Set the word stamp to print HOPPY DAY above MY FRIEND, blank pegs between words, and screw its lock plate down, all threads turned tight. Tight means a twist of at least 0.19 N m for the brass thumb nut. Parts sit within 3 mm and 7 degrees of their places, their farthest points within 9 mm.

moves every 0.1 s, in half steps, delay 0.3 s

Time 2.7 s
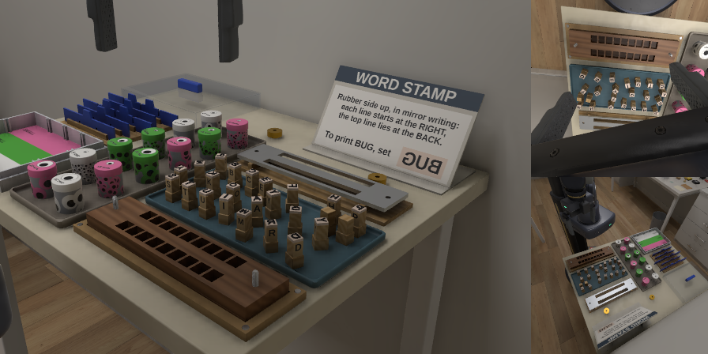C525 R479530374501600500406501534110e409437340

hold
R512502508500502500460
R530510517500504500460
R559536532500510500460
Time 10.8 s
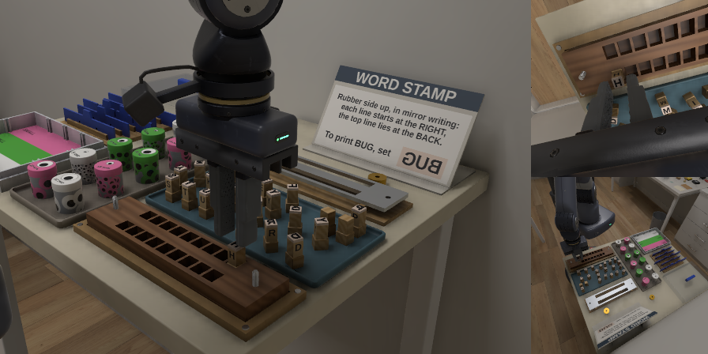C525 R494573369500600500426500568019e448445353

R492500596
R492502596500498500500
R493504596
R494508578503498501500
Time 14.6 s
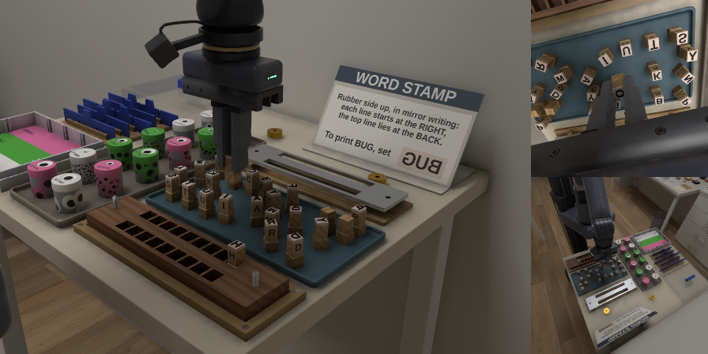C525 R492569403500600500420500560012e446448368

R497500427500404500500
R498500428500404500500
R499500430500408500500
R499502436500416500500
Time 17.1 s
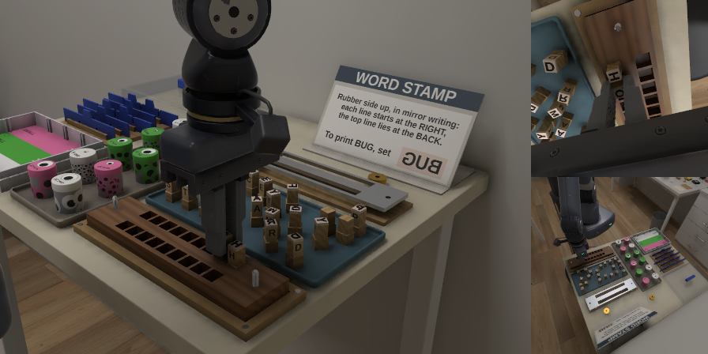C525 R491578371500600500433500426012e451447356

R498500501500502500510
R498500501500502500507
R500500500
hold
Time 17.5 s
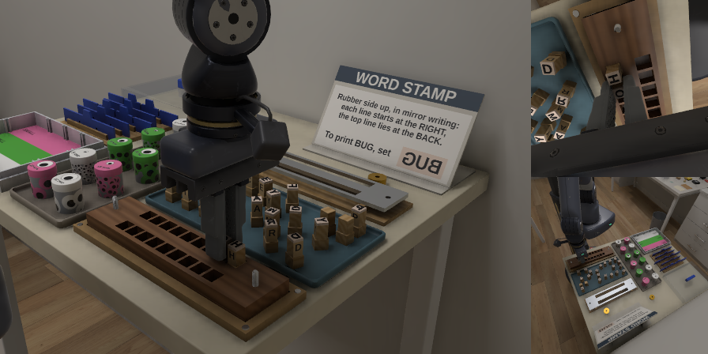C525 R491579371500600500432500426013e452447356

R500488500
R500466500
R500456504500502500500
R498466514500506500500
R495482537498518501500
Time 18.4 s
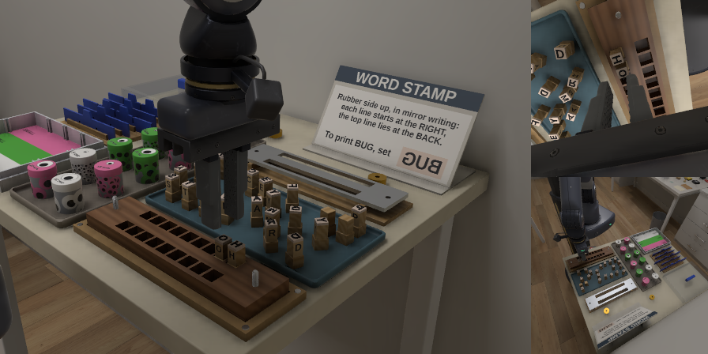C525 R491571375500600500427500432019e445444356

R491500599500552500500
R491500599502552499500
R492500596502550499500
R492500596500550500500
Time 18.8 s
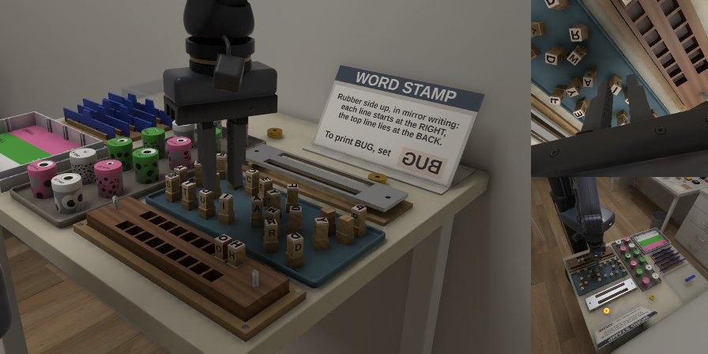C525 R489571395500600499408500461019e445447365

R494504591500548500500
R492508574502540499500
R494512545503524501500
R498510521501512502500
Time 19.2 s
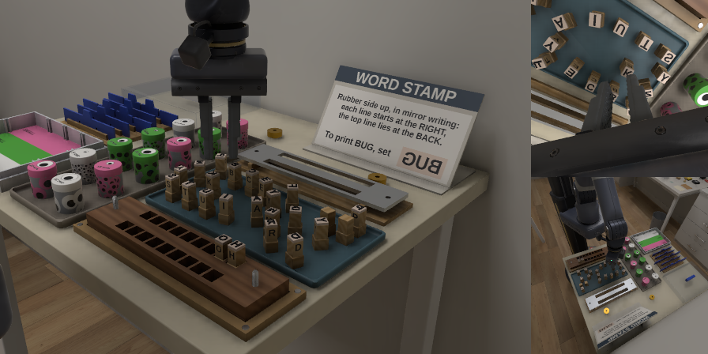C525 R487571417500600499400500499019e446451376

R501504506500504500500
hold
hold
hold
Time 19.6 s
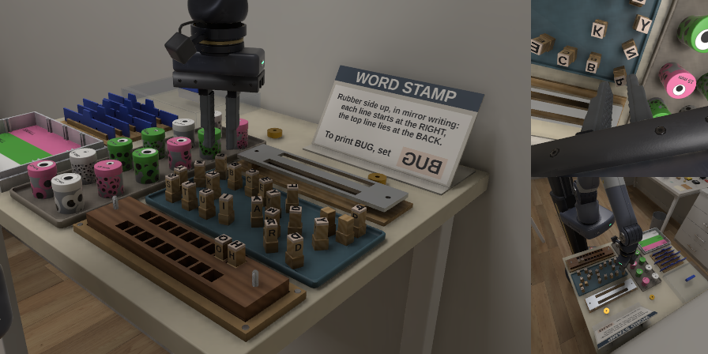C525 R486573429499600499402500520019e447455383

R499516498
R497530499
R497532499
R500526500
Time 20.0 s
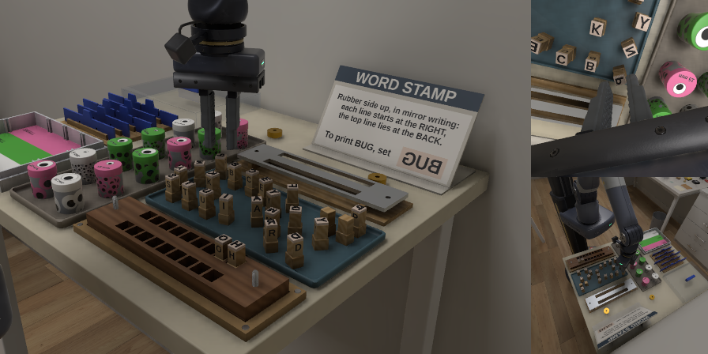C525 R486574429500600500402500520019e447455384

R499514498
hold
R499498498
hold
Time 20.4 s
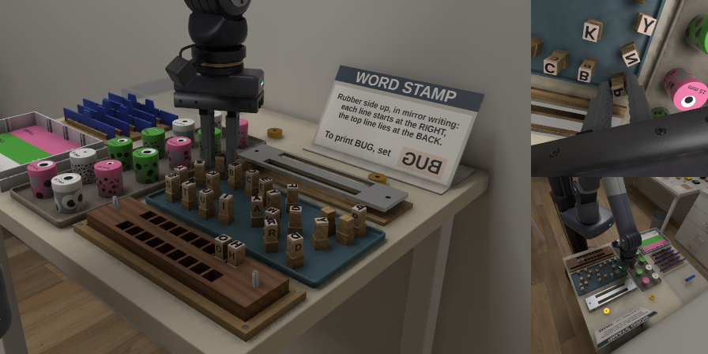C525 R486581429500600499402500520019e449458387

R501500497500500500490
hold
hold
hold
R500494500
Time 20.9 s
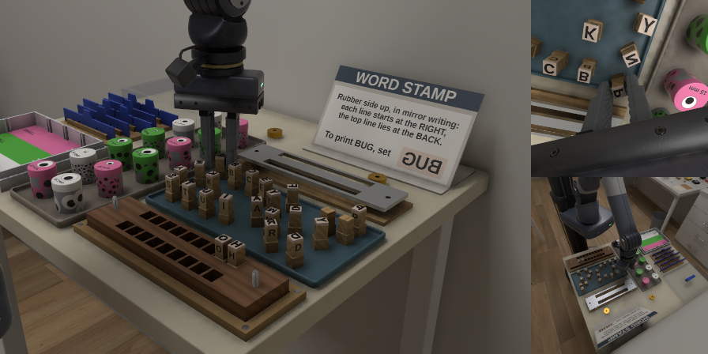C525 R486581429500600500402500520016e450459387

R500468500
R499442498
R500440485500494500500
R500452467500484500500
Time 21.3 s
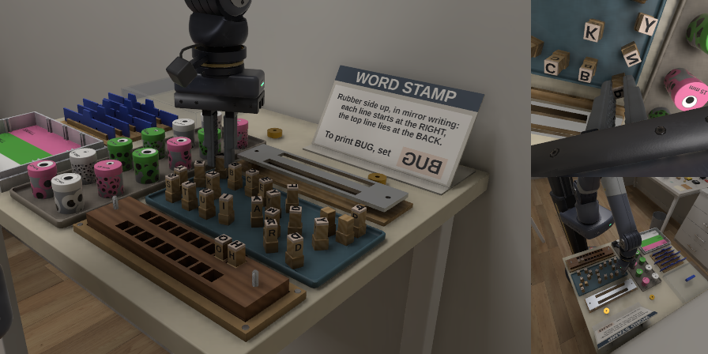C525 R486580429500600499402500520012e450459387

R501472436500466500500
R503490406501450502500
R504498390501442502500
R504500388500440500500
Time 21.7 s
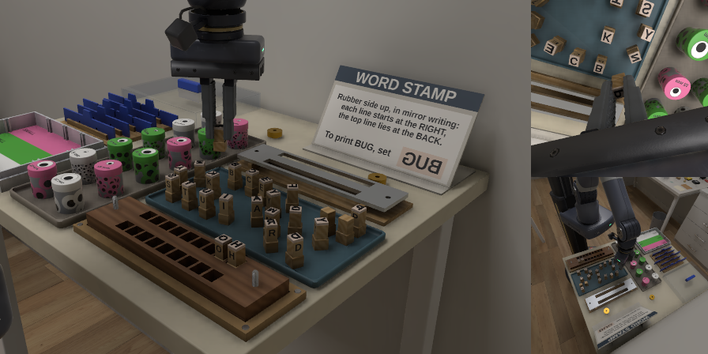C525 R486568424500600500401500511012e445452380

R502500389500440500500
R504498388500440500500
R503498391500442500500
R502500400499446498500
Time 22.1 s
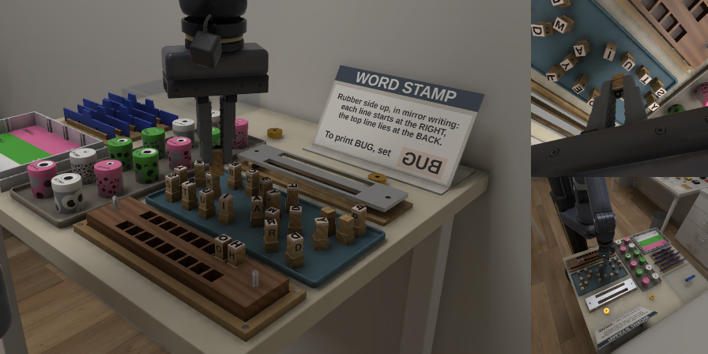C525 R487568401499600500405500468012e443446368

R502506424499460498500
R501510455500474500500
R500508480
hold
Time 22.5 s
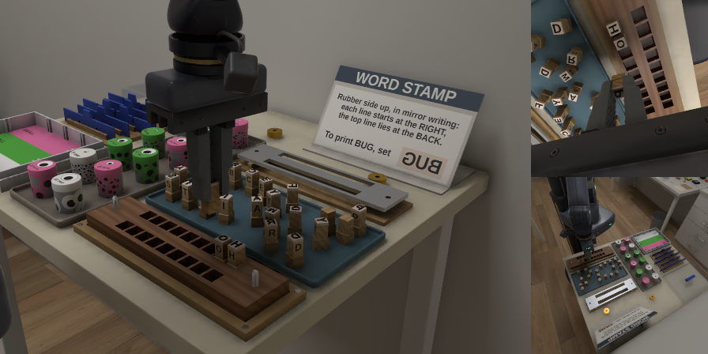C525 R487568378500600500426500432012e441443356

R502500499497500499500
hold
R501498502500500500500
hold
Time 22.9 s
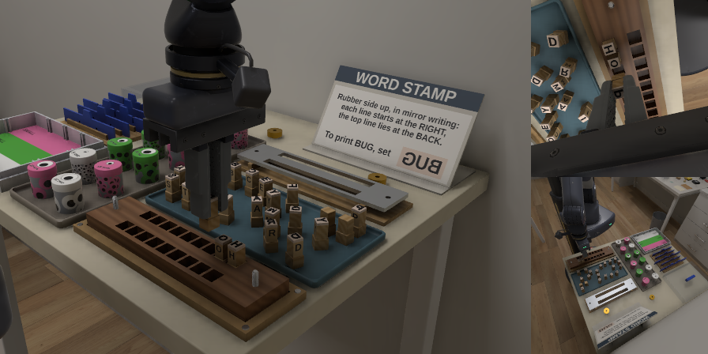C525 R488569374500600500432500427012e441443354

R500502500
R500516500
R500528500
R500526500
R499520498
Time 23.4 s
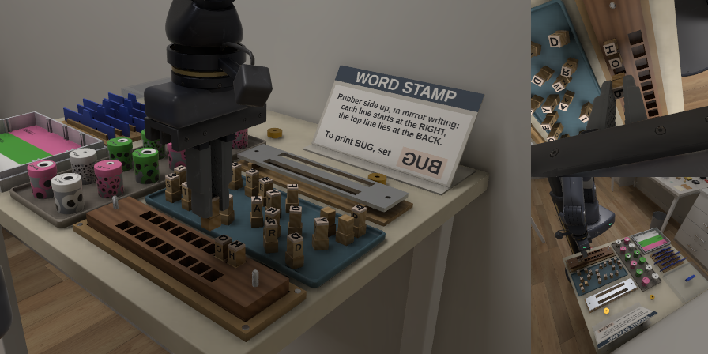C525 R488569374500600500432500427012e442443354

R499514498
R500510500
R500510500
R500512500
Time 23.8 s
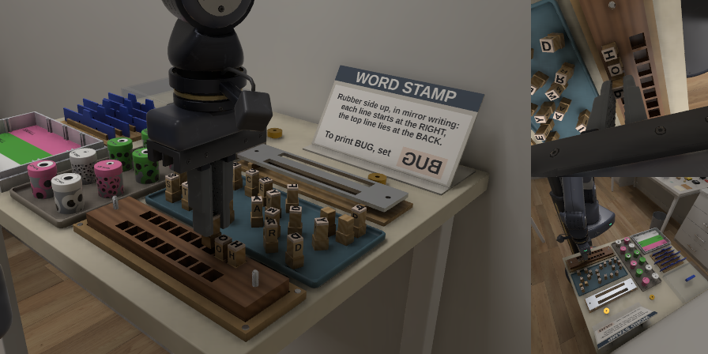C525 R488575374500600500432500427012e446445356

R499514498
R497512499
R498508501
R500502500
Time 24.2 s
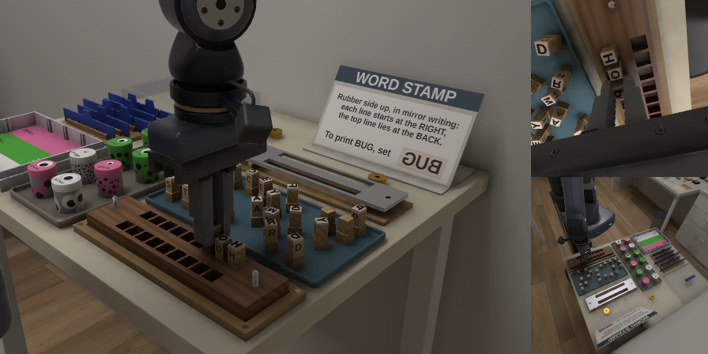C525 R488577374500600500432500427012e448446357

hold
hold
R500500500500500500506
hold
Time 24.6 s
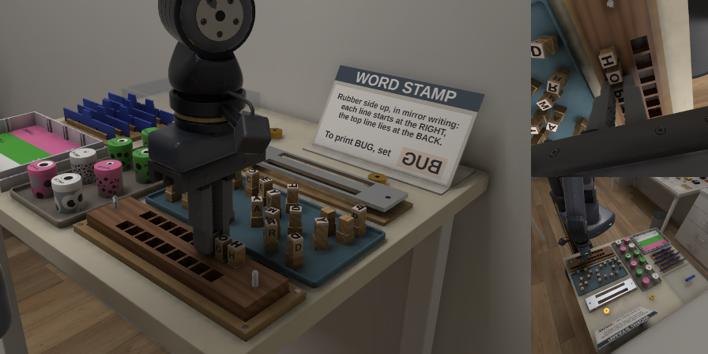C525 R488579374500600500432500427012e450447358

hold
hold
R500496500
R500476500
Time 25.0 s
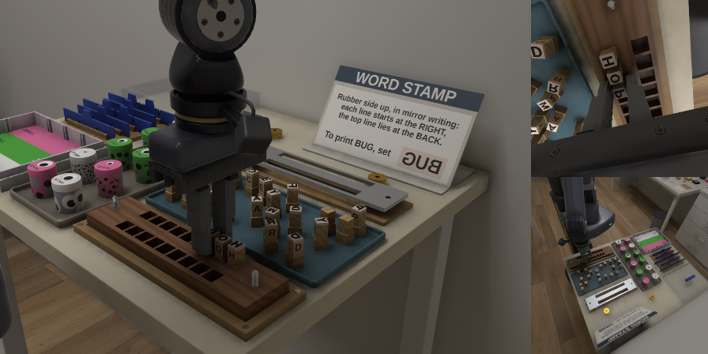C525 R488579374500600500432500427018e450447358

R498458501500502500500
R495462509500510500500
R492476521500524500500
R485488549500550500500
R476496573500576500500
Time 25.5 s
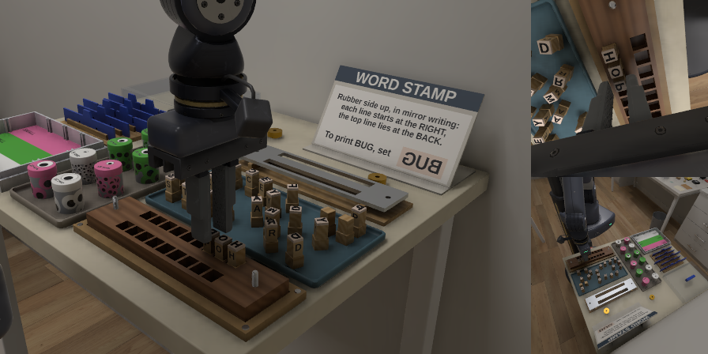C525 R488574374500600500432500427018e446445356

R471500586500590500500
R469500591500596500500
R471500590500598500500
R471500590500598500500
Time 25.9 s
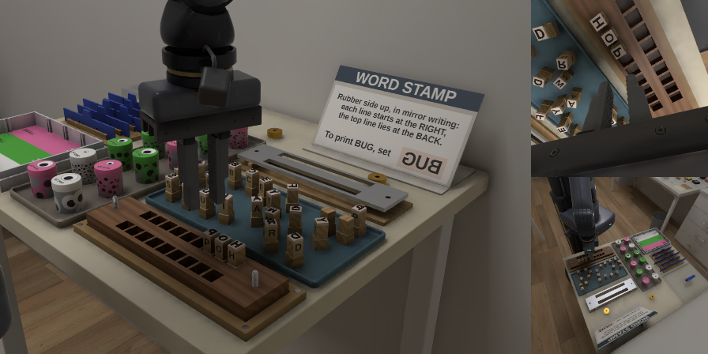C525 R485571384500600500410500456018e442444359

R471502590500596500500
R473504581500586500500
R482510557501562502500
R489514529503536501500
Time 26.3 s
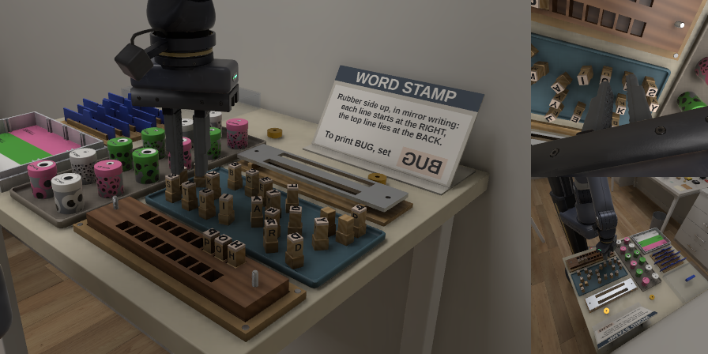C525 R478571405500600499404501528018e440446369

R497510512502516499500
R499502503
hold
hold
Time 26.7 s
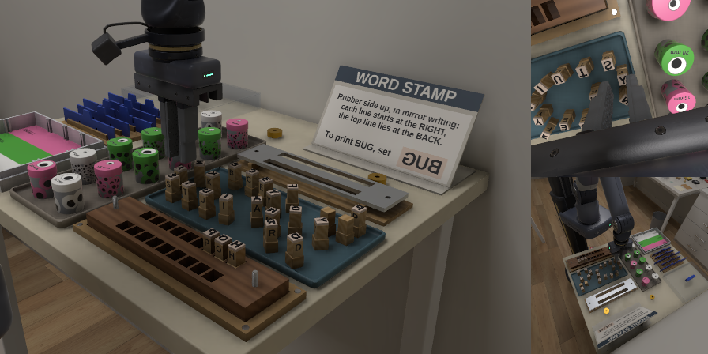C525 R474573418500600500428500569018e440449377

R499514498
R499528498
R499532498
R500526500
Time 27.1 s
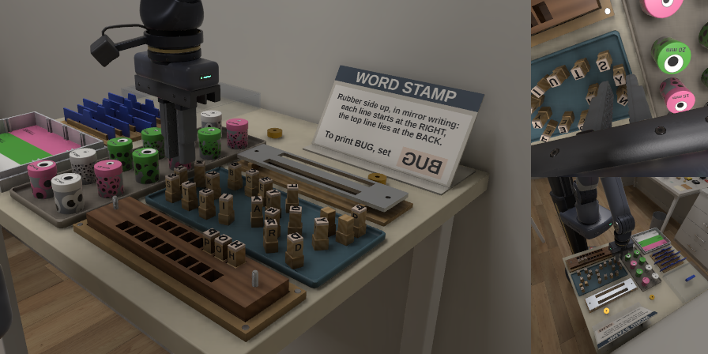C525 R474574418500600500429500570018e440449377

R500514500
R500504500
hold
hold
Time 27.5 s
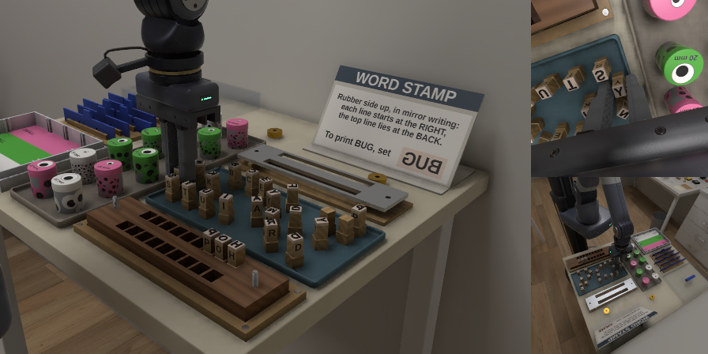C525 R474580418500600500429500570018e443452381

R499498498500500500491
hold
hold
hold
R501494497
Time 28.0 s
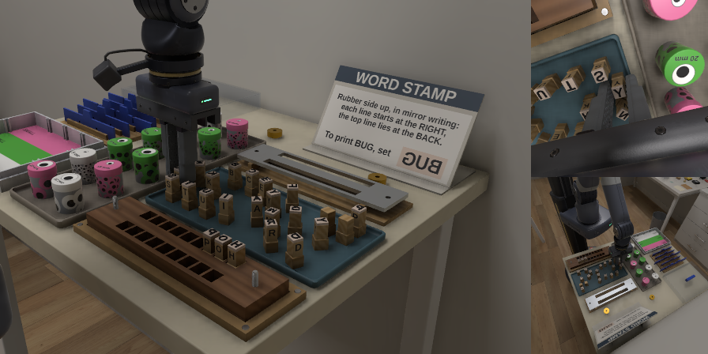C525 R474581418500600500429500570013e443452381

R502470499
R499444498500504500500
R499440494500514500500
R502452486500530500500
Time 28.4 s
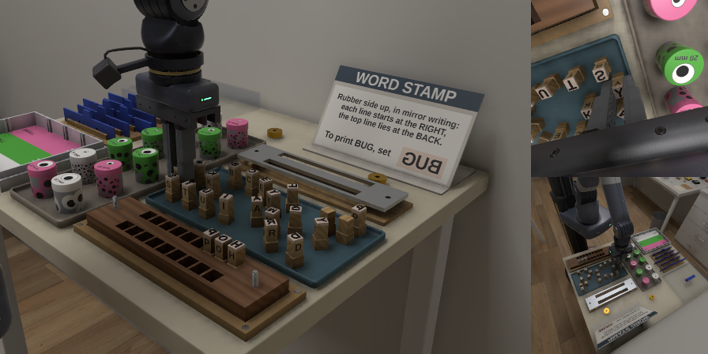C525 R474579418500600500429500570011e443452381

R505474473500560500500
R508490461500590500500
R510498454500604500500
R509500452500608500500
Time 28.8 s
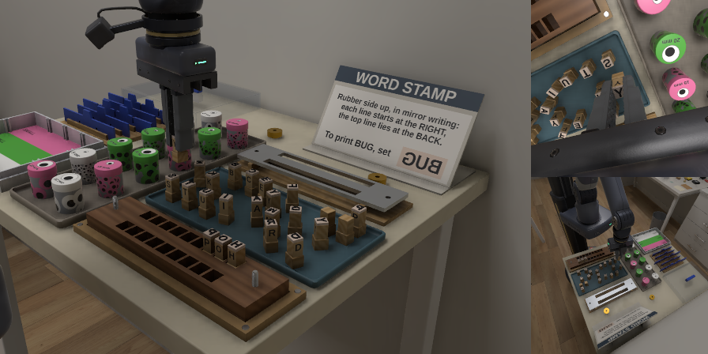C525 R474568416500600500442500582011e438447374

R508500455500608500500
R508500455498608501500
R509500452498608501500
R510500454499608498500
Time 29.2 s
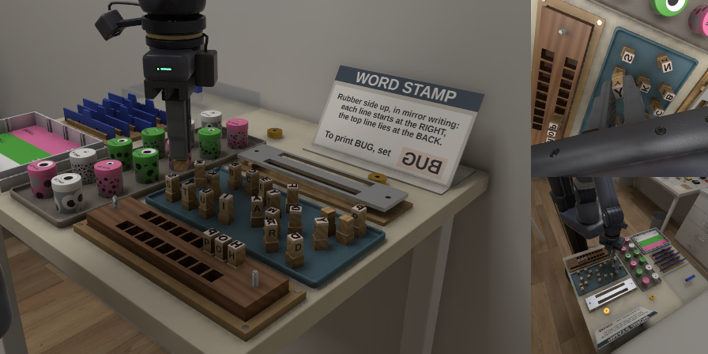C525 R476568406500600500517500598011e437445368

R510498454499610498500
R510498454500608500500
R509500452498608501500
R508500455498606501500
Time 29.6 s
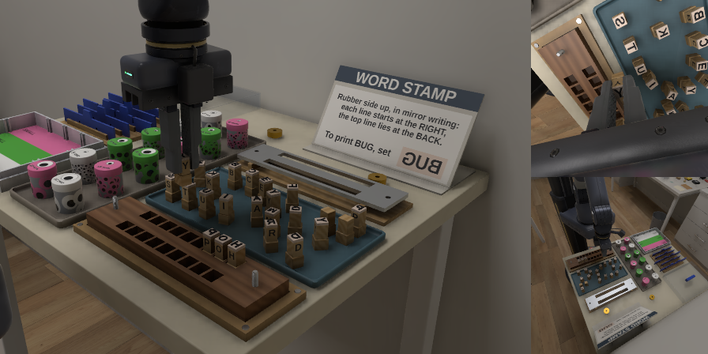C525 R478568396500600500584500554011e437443363

R508500455497606499500
R508500459497600499500
R505506469500574500500
R502510481500544500500
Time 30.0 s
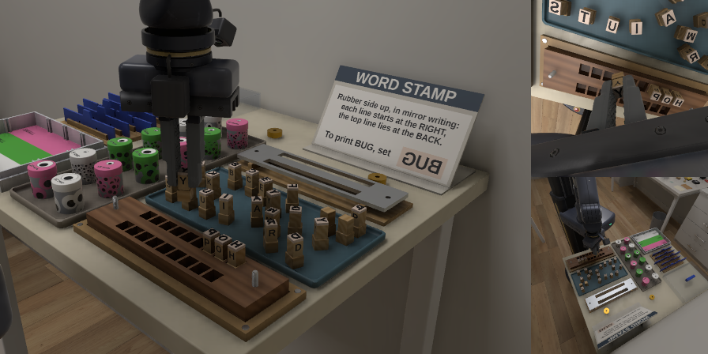C525 R480568386500600500597500475011e437442358

R501506493499520498500
hold
R500500500
hold
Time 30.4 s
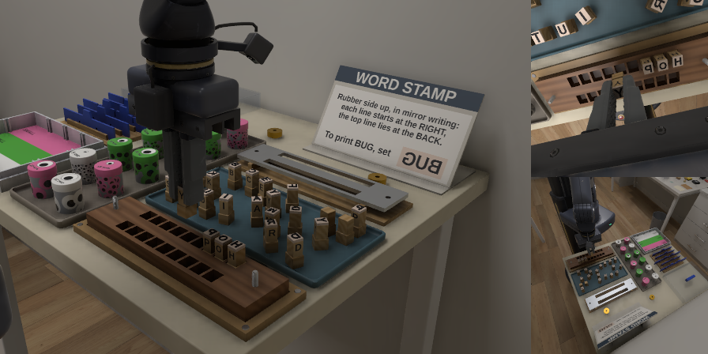C525 R481569380500600500574500433011e438442356

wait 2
R499514498
R501528497
R501528497
R500522500
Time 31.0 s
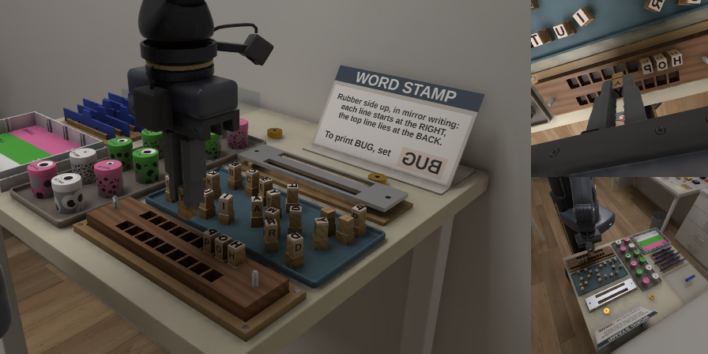C525 R481569380501600500574500432011e438442356

R500514500
R500510500
R499510498
R499512498
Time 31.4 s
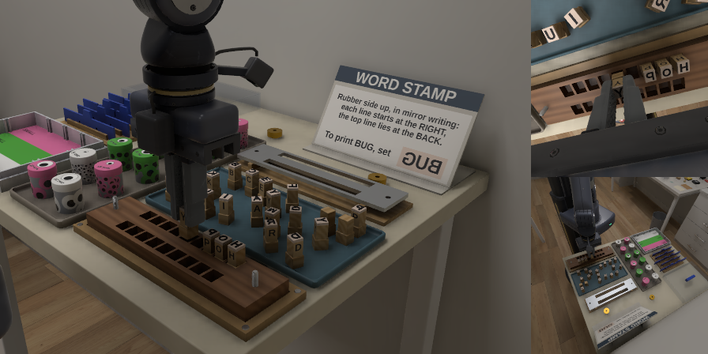C525 R481575380500600500574500432011e443444359

R500514500
R500514500
hold
hold
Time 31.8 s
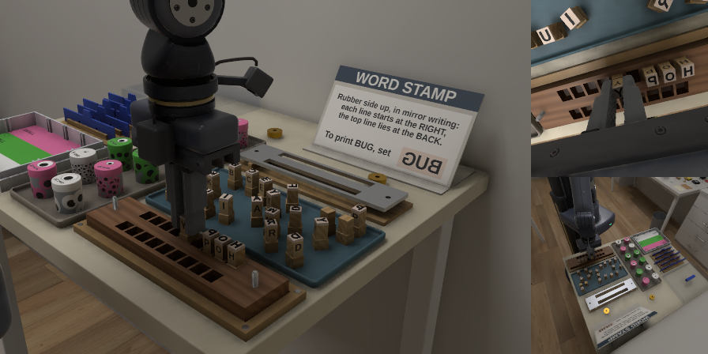C525 R481578380500600500574500432011e445445360

R500500500500500500508
hold
hold
hold
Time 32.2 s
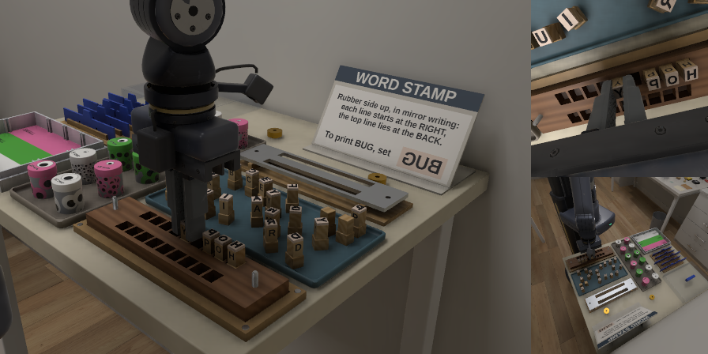C525 R481579380500600500574500432012e446446361

R499496498
R499476498
R500458500
R504462500500490500500
R508474498501474502500
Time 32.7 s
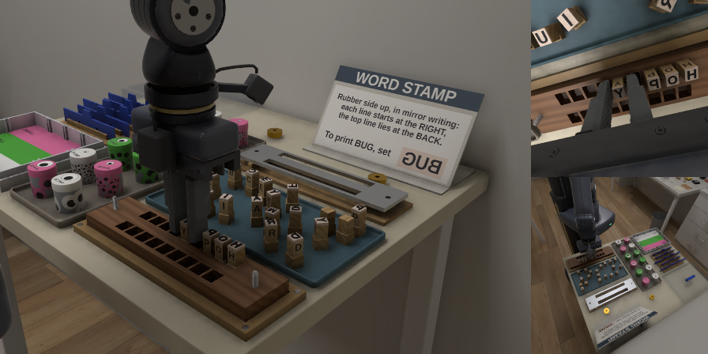C525 R481579380500600500574500432019e446446361

R518488496501446502500
R528496494500422500500
R532500494500408500500
R534500493500402500500
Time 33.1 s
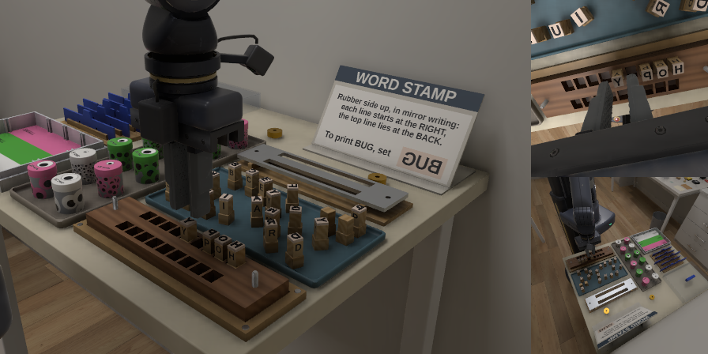C525 R482571380500600500580500440019e440443357

R534500493500402500500
R534500493502400499500
R532500494502400499500
R532500494500402500500
